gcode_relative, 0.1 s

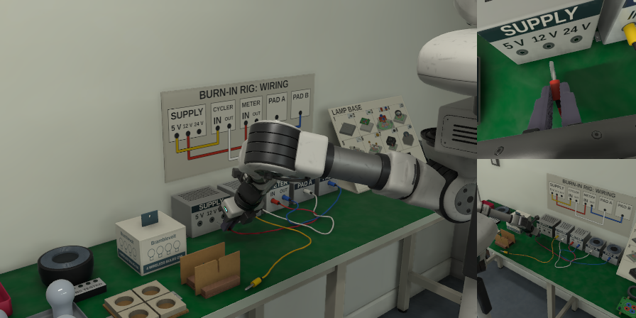R 817 47 49, 62 -6 -79, -10 -100 -1, 12. Base. Camera -127 924 637, 68 -67 -29, -70 -72 0

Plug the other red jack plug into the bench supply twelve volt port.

G91 G1 X5.1 Y-0.7 Z0.0 A0.0 B0.0 C-0.6 S0.2
